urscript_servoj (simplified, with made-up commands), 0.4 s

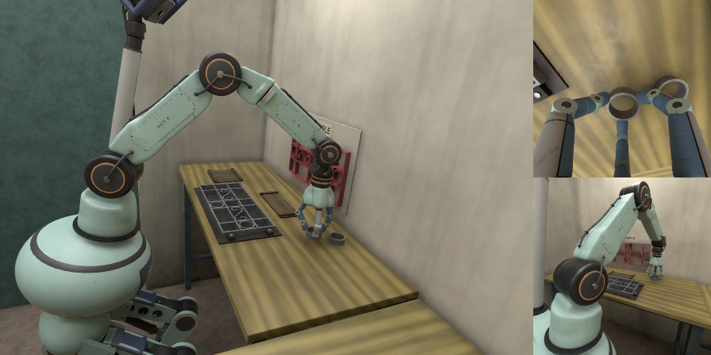R joints 3 27 89 1 52 39, 529 -30 41, 0 0 -100, 74 -67 0, 42, tips 0 -27 146, 26 15 146, -26 15 146. Torso joints 105. Base. Camera 210 -833 507, 18 92 -34, 98 -17 8
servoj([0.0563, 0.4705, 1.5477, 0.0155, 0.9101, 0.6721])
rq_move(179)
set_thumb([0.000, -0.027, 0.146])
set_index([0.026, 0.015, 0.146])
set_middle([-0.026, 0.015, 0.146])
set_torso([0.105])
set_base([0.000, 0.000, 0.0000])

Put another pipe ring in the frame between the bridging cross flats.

servoj([-0.0520, 0.3299, 1.6996, -0.0134, 0.8999, 0.7958])
rq_move(206)
set_thumb([0.000, -0.003, 0.134])
set_index([-0.004, -0.002, 0.128])
set_middle([0.004, -0.002, 0.128])
